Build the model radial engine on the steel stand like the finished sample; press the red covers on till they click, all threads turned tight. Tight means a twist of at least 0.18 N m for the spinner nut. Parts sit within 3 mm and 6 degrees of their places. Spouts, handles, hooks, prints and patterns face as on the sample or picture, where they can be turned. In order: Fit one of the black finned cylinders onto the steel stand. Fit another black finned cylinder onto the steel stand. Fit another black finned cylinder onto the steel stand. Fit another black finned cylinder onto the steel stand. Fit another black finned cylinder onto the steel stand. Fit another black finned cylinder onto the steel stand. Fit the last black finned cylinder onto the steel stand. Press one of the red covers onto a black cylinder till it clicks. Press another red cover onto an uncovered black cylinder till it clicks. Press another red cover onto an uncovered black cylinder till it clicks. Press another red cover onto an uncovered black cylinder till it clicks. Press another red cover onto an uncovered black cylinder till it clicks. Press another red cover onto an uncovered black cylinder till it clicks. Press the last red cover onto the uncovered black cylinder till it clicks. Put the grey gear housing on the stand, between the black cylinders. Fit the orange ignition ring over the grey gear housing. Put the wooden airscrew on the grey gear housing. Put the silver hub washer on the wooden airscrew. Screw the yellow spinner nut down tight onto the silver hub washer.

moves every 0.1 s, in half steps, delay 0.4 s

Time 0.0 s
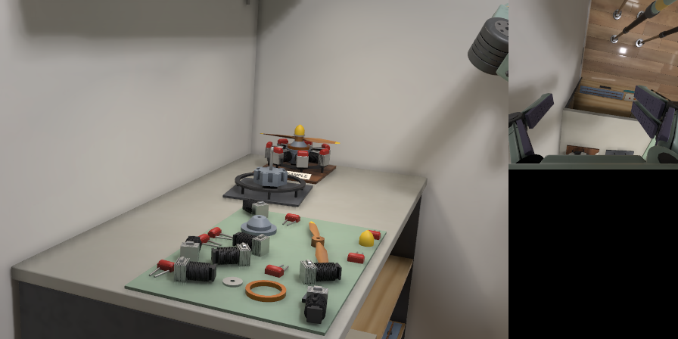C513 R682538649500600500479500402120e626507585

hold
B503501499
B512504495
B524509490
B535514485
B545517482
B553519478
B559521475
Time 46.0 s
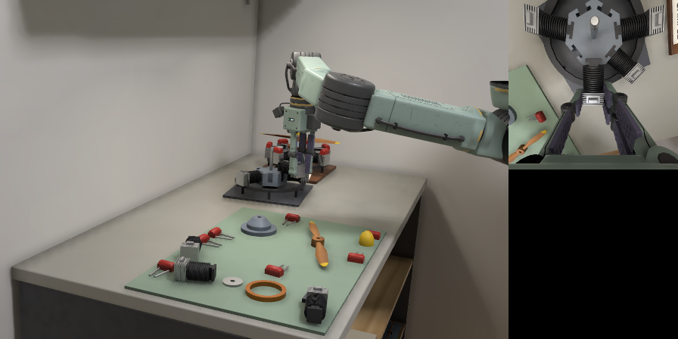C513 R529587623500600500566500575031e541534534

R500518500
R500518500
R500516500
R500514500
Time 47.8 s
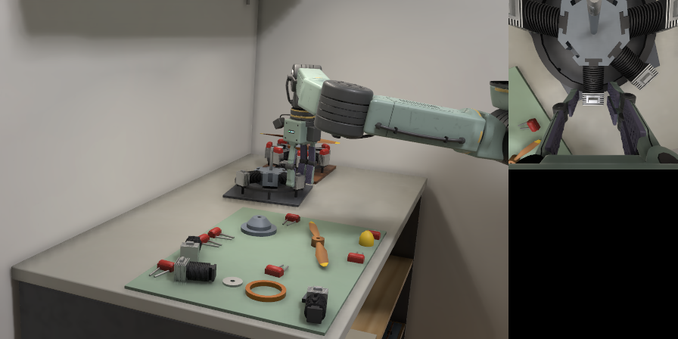C513 R530594623499600500566500575048e540538533

R482434466500508500500
R466452435498516499500
R450474409498520499500
R445492397501524498500
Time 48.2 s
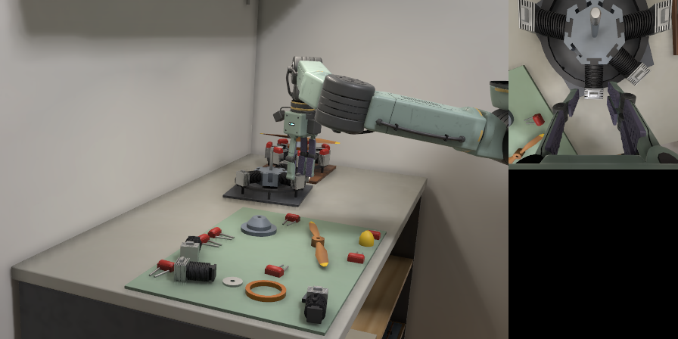C513 R529588623499600500566501575048e541535533

R444502392500526500500
R445508390500526500500e531502424
R445510390498526499500e535492428
R441510388498526499500e532500438
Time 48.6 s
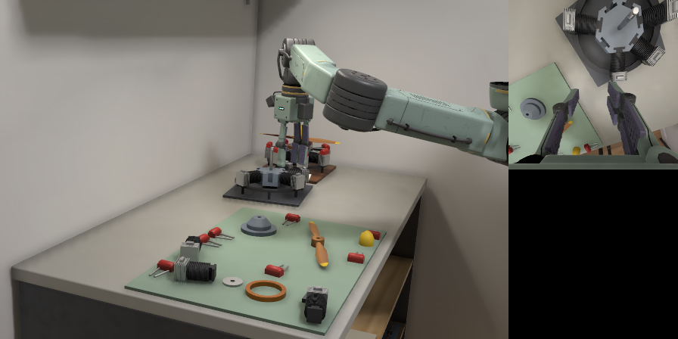C513 R521579607499600500575500566048e543532523

R441510388499526502500e532506442
R441512388499526502500e529516449
R440510385499528502500e528514454
R442510391500528500500e523514465
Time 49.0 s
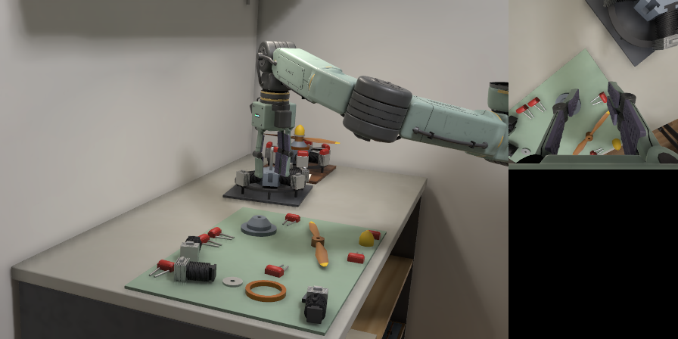C513 R509580583500600500587500550048e550533506

R443510389498526499500
R442512386497526501500
R443512389499526502500
R441512388499528502500
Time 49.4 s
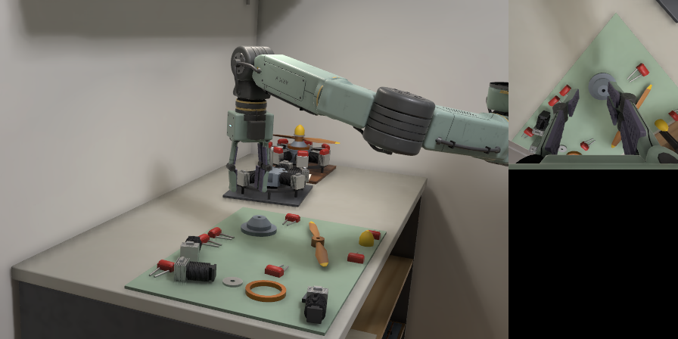C513 R496582559500600501595500532048e557536494

R444512394499526502500
R450514406497522501500
R460514425497518501500
R472514449499514502500
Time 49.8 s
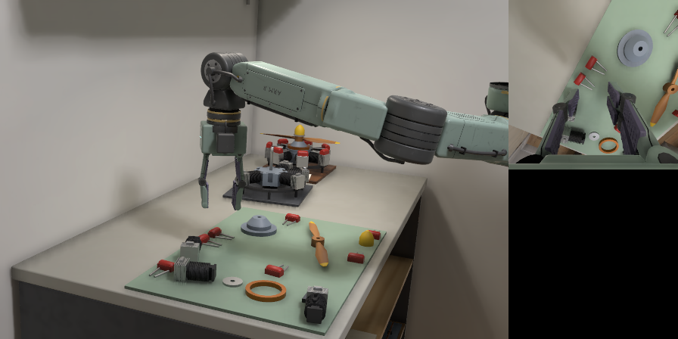C513 R484585535500600501599500513048e560539489

R485512472499508502500
R494512490
R497512501
hold
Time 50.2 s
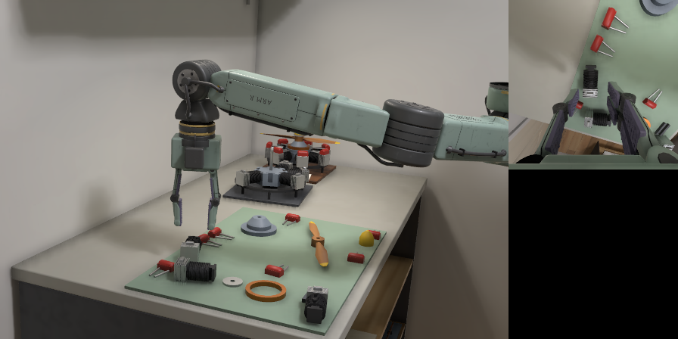C513 R474588516500600500600500497048e560540490

hold
R500500500
hold
hold
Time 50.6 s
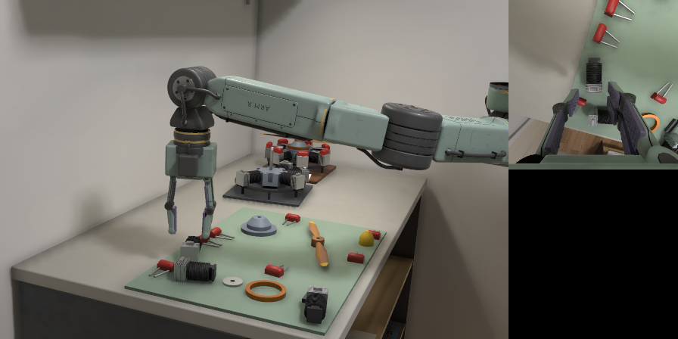C513 R473590514500600500600500495048e559541490

R502512501
R503524499
R503538499
R501542498
R501536498
R501524498
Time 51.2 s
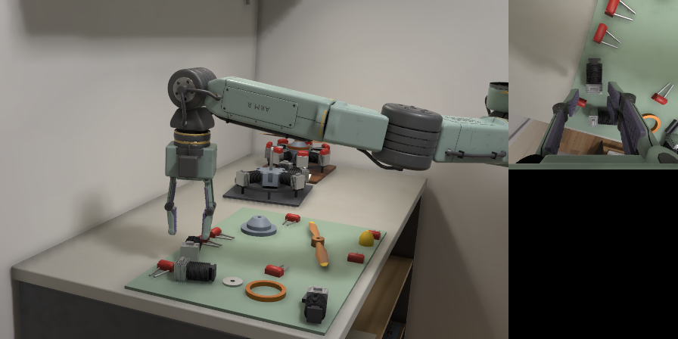C513 R473591514500600500600500495048e560542490

R500512500
R500506500
hold
hold
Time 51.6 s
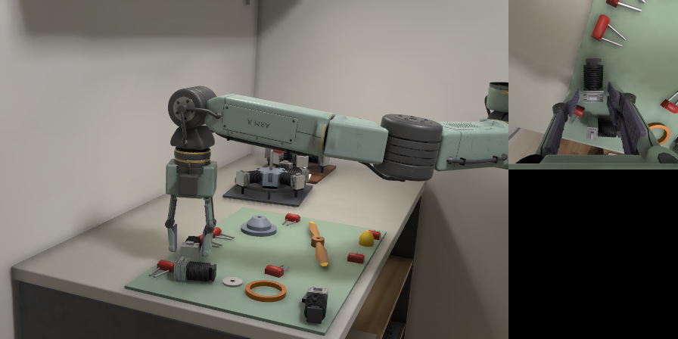C513 R473599514500600500600500495048e560546489

hold
R499500502500500500471
hold
hold
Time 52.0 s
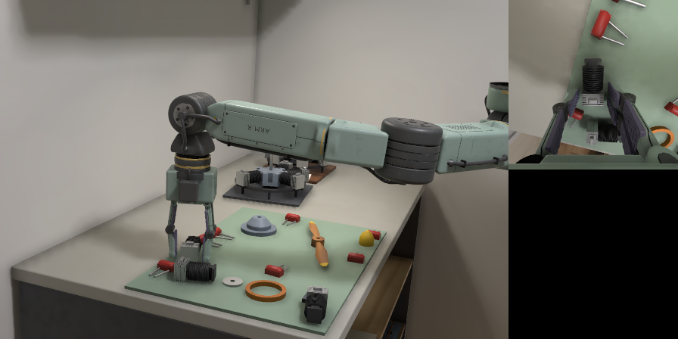C513 R474601513500600500600500495048e560547488

hold
hold
hold
hold
hold
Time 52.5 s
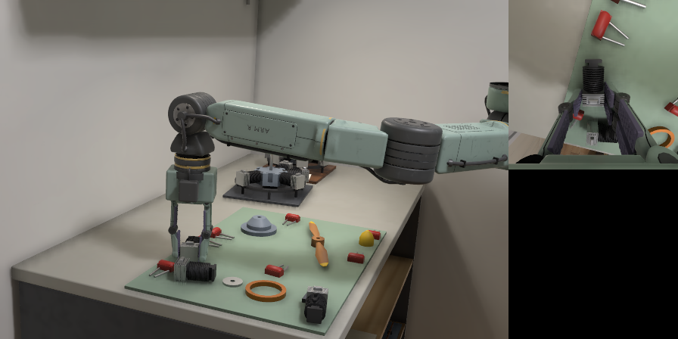C513 R473601514500600500600500495032e560547489

hold
hold
R500490500
R500476500
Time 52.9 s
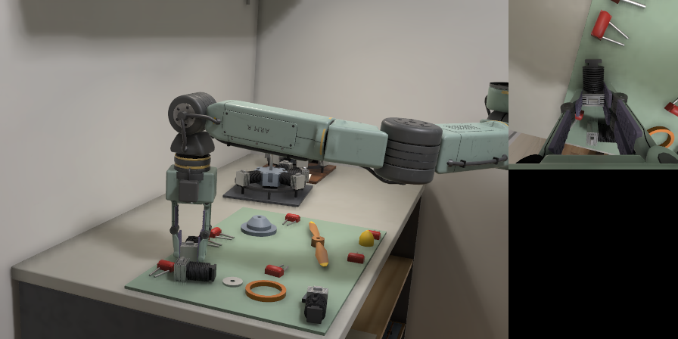C513 R473601514500600500600500495031e560547489

R503464511
R513456532
R523458559
R532464586
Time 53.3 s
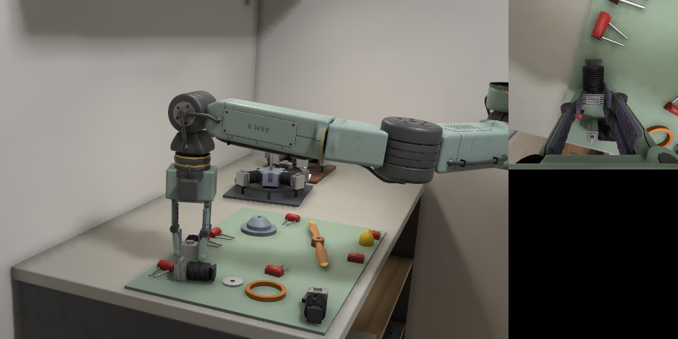C513 R473600514500600500600500495031e560546489

R538472605
R541480612e486496518
R545482618
R545484618
